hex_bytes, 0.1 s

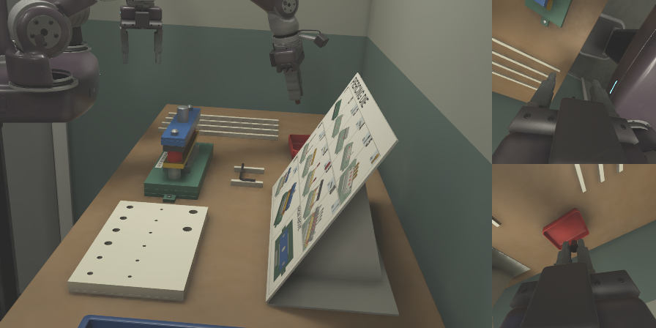R 142 329 1351, 25 96 11, 28 -18 94, 16. L -243 263 1364, 0 100 0, -97 0 -25, 68. Base. Camera 482, 2 36 93, 100 -5 0

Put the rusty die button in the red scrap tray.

7B27BC8F37EA7CA766FFF800800800800800800470800800800
